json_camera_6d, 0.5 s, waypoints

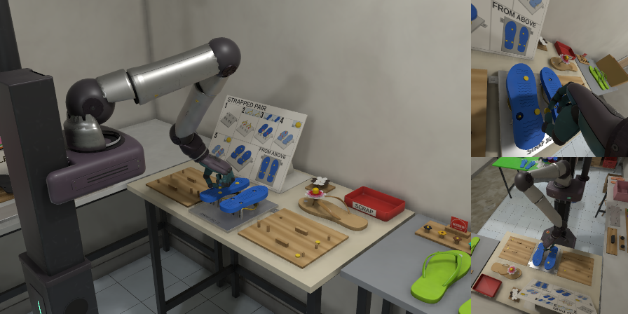R -49 107 1624, 3 92 38, 100 -4 2, 2, tips 18 34 106, 18 57 108, 6 45 65, -10 42 59, -22 41 53. Base. Camera 800, -3 -92 -38
{"arm": {"position": [-0.049, 0.107, 1.624], "rotation": [-0.030, -0.378, 0.925, 0.999, -0.042, 0.016], "gripper": 0.002, "thumb": [0.018, 0.034, 0.106], "index": [0.018, 0.057, 0.108], "middle": [0.006, 0.045, 0.065], "ring": [-0.010, 0.042, 0.059], "little": [-0.022, 0.041, 0.053]}, "base": [0.000, 0.000, 0.000]}

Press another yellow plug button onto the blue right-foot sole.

{"arm": {"position": [-0.079, 0.097, 1.668], "rotation": [-0.150, -0.374, 0.915, 0.988, -0.084, 0.128], "gripper": 0.000, "thumb": [0.018, 0.036, 0.105], "index": [0.019, 0.054, 0.106], "middle": [0.006, 0.045, 0.065], "ring": [-0.010, 0.041, 0.059], "little": [-0.021, 0.041, 0.054]}, "base": [0.000, 0.000, 0.000]}
